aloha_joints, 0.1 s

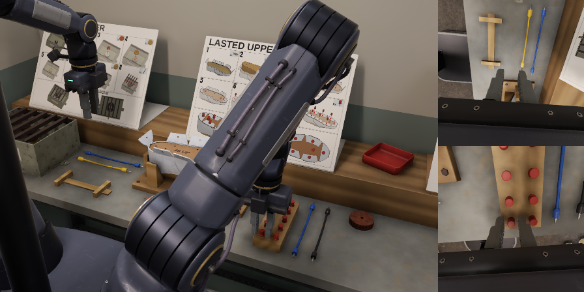R joints 10 36 7 116 -46 35 35, 405 -224 39, 0 0 -100, 1 -100 0, 22. L joints 0 25 -5 91 -20 64 -86, 485 288 200, 0 0 -100, 100 0 0, 22. Torso joints 524. Base. Camera -352 -447 689, 80 35 -49, 40 -91 1
[0.003, 0.439, -0.092, 1.586, -0.347, 1.110, -1.499, 0.20, 0.174, 0.635, 0.124, 2.029, -0.803, 0.611, 0.613, 0.20, 0.524, 0.000, 0.000, 0.000]

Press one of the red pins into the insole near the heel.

[0.003, 0.439, -0.092, 1.586, -0.347, 1.110, -1.499, 0.20, 0.174, 0.635, 0.123, 2.027, -0.803, 0.611, 0.613, 0.20, 0.524, 0.000, 0.000, 0.000]
